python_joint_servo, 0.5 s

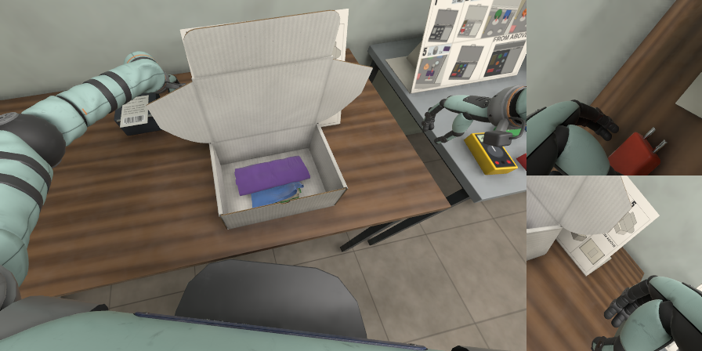R joints 55 96 -55 121 90 -50 40, 466 -317 188, 0 0 -100, 93 38 0, 22, tips 13 22 104, 18 57 105, 4 57 105. L joints 62 49 -59 56 66 -54 57, 672 350 33, 0 0 -100, -98 -21 0, 58, tips 13 -4 105, 18 -75 105, 3 -75 105. Torso joints 241. Base. Head 6 54. Camera 130 7 568, 47 6 -88, 10 -100 -1
right.servo_j([0.959, 1.678, -0.952, 2.118, 1.575, -0.872, 0.698])
right.gripper.move(0.022)
right.move_thumb(0.013, 0.022, 0.104)
right.move_index(0.018, 0.057, 0.105)
right.move_middle(0.004, 0.057, 0.105)
left.servo_j([1.083, 0.853, -1.036, 0.984, 1.156, -0.936, 0.988])
left.gripper.move(0.058)
left.move_thumb(0.013, -0.004, 0.105)
left.move_index(0.018, -0.075, 0.105)
left.move_middle(0.003, -0.075, 0.105)
torso.move(0.241)
base.move(0.000, 0.000, 0.000)
head.move(0.098, 0.949)

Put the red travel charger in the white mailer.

left.servo_j([1.066, 0.837, -1.042, 0.972, 1.118, -0.903, 0.987])
left.move_index(0.018, -0.074, 0.105)
left.move_middle(0.003, -0.074, 0.105)
